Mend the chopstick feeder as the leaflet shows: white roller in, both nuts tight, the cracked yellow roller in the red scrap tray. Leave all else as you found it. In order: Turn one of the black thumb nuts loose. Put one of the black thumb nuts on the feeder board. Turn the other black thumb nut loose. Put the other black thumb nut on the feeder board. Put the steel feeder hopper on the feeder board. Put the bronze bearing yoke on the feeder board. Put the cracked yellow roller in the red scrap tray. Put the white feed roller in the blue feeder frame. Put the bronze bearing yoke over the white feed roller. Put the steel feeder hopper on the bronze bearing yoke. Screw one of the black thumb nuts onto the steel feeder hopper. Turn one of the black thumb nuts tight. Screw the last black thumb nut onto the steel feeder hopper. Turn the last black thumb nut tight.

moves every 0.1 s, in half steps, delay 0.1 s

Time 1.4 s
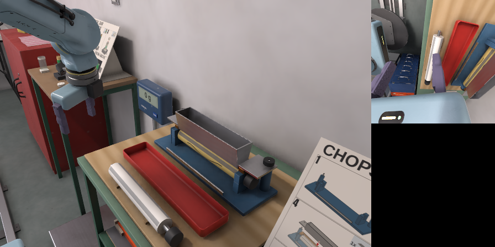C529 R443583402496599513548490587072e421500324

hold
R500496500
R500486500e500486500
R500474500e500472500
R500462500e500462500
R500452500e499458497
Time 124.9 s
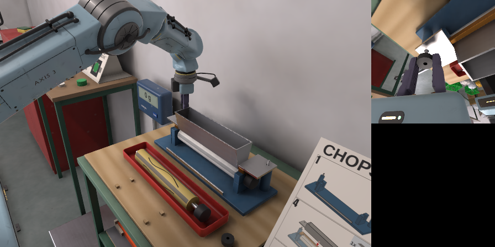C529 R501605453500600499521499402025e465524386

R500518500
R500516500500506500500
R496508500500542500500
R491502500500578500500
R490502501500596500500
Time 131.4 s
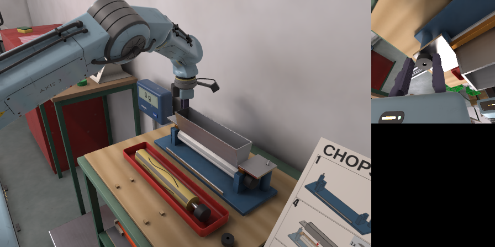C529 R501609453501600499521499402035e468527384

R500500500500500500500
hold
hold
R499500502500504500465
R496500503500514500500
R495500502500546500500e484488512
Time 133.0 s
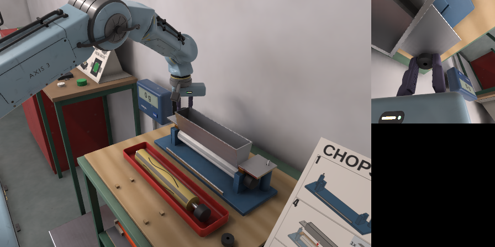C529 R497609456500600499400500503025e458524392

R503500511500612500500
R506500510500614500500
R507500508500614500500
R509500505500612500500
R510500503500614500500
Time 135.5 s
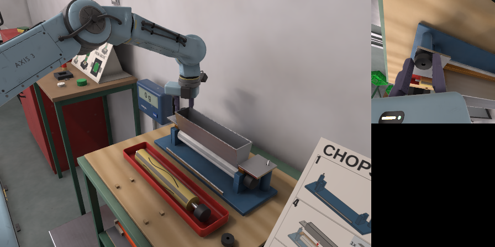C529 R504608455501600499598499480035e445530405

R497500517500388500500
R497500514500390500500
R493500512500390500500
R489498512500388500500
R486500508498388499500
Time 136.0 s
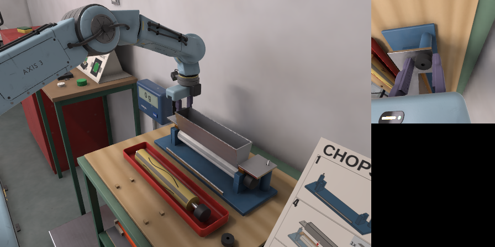C529 R503609459500600499566500575035e450532402

R485500506498386499500
R483500502500388500500
R484500500500386500500
R484500496500386500500
R486500492500386500500
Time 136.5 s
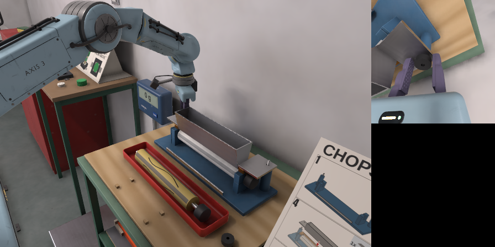C529 R499609460501600499466501594035e451529400

R488500489500386500500
R489500487500386500500e521482475
R493500484500386500500
R497500485500388500500
R499500486500390500500
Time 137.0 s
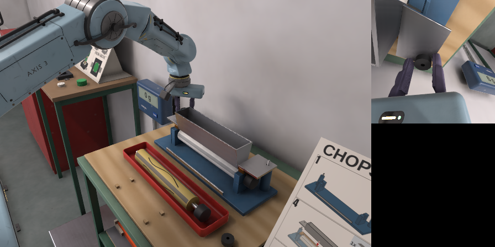C529 R496609456500600499401500514035e456524394

R502500485500392500500
R507498483500392500500
R510498487500396500500
R510500490500398500500
R511502492500400500500
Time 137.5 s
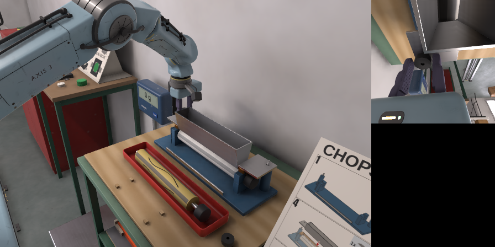C529 R497609453500600499435499424035e462522388

R514502496500398500500e528518479
R513502501500396500500e543536472
R514500503500406500500e543544472
R510498503500448500500e525528484
R502500501500484500500
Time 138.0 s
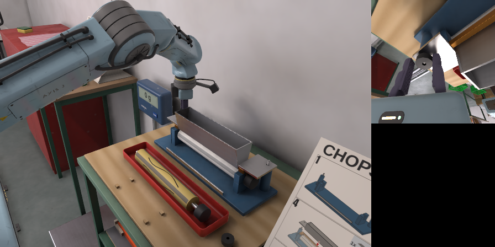C529 R501609453501600499519499402035e470529382

hold
hold
R499500502500506500465
R498500503500516500500
R495500502500546500500e480482516
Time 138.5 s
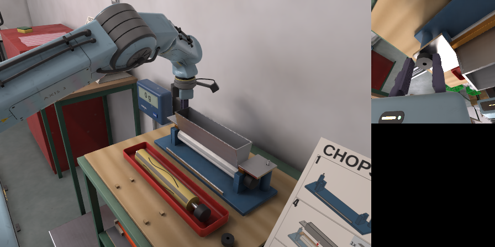C529 R501609453501600499518499402032e471530382

R490500501500578500500e461466529
R489500503500598500500e464472528
R488500505500602500500
R489500508500602500500
R491500509500604500500
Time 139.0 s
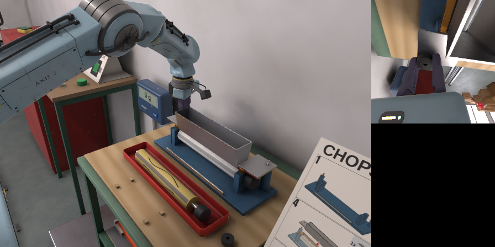C529 R499609453500600499443499418025e464525387

R492500509500604500500
R494500510500604500500
R496500511500606500500
R498500512500608500500
R500500512500608500500
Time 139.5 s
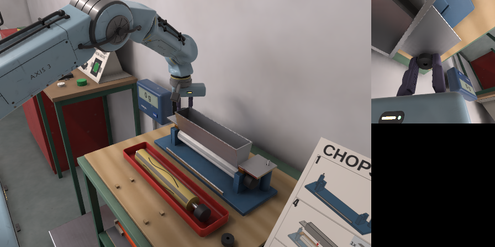C529 R497609456500600499400500503025e459524392

R503500511500610500500
R506500510500610500500
R509500509500614500500
R509500508500614500500
R511500504500612500500
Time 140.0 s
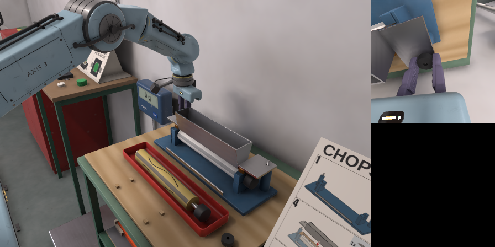C529 R499609459500600499453501588025e454527397

R511500501500612500500
R512500500500614500500
R511500497500612500500
R510500494500614500500
R508500493500612500500
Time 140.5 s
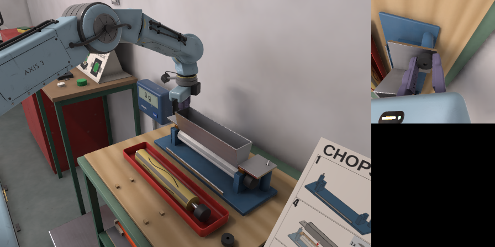C529 R502609458500600499554501584025e451530401

R505500491500612500500e493498505
R504500489500614500500
R501502489500614500500
R500502488500612500500
R497502489500612500500
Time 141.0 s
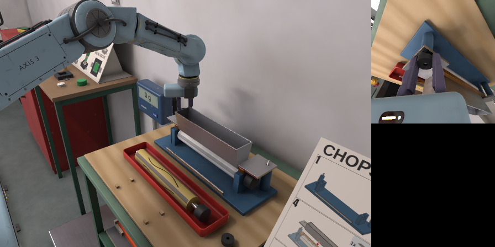C529 R503609456501600499600499493025e448530403

R494502490500602500500
R496502495500562500500
R498500499500520500500
hold
hold
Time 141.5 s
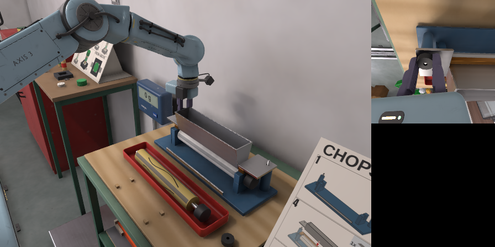C529 R503609454501600498579499439025e444529405

R501500498500500500510
R504500497500492500500
R508500502500452500500
R509500509500410500500
R507500513500390500500
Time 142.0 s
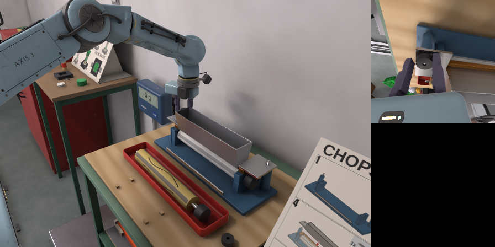C529 R504609454501600498592499460035e445529405

R503500515500390500500
R501500514500392500500
R497500514500394500500
R490500513500392500500
R489500512500390500500
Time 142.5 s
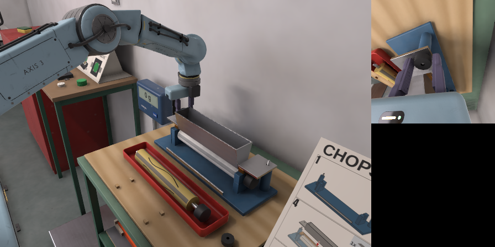C529 R504609458501600499582500558035e450531402

R488500509500390500500
R485500506500388500500
R482500504498386499500
R484500500498386499500
R484500496500386500500
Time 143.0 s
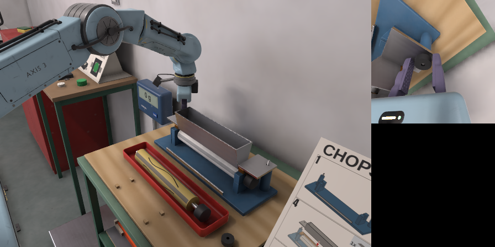C529 R500609460501600499490501600035e452530400

R486500492500388500500
R487500490500386500500
R488500489500386500500
R493498484500388500500
R495498484500386500500
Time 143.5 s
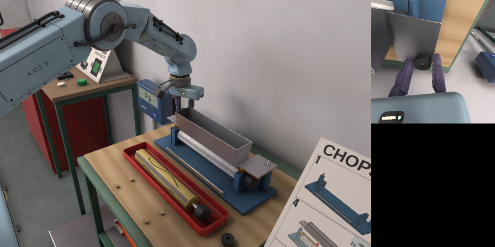C529 R496609458500600499408501539035e455525395

R500500484500388500500
R502500485500388500500
R506500485500394500500
R510500487500396500500
R510500490500398500500
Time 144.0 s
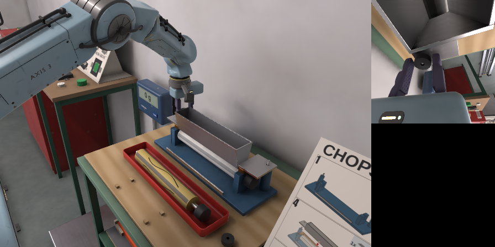C529 R497609453500600499419500441035e461523389

R511500492500398500500e523510479
R513502493500400500500e529518482
R514502499500400500500e537532475
R513500505500402500500e543546472
R510500503500436500500e529532482
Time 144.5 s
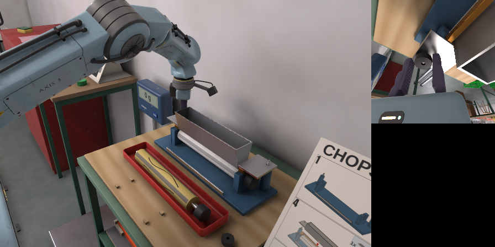C529 R500609452501600499502499400035e468527383

Re510512494
hold
hold
R501500503500504500465
R498500503500514500500
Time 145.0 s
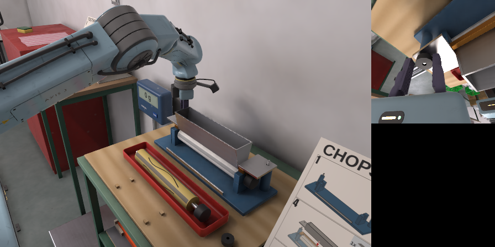C529 R501609453501600499520499402035e472531381

R492502502500550500500e479478518
R487502502500586500500e456460533
R486500504500604500500e454464534
R488500505500606500500e466478524
R489500508500604500500
